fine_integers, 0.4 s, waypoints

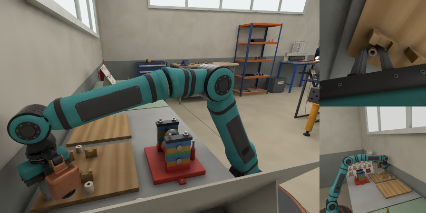R 885 104 880, 0 0 -100, -76 -65 0, 27. Base. Camera 667 551 1282, -23 -91 -34, -97 25 -1
88481,10425,88022,-28503,13188,-38,2690,0,0,0

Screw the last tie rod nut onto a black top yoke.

88424,10423,88282,-28569,13068,-27,0,-5,2,1
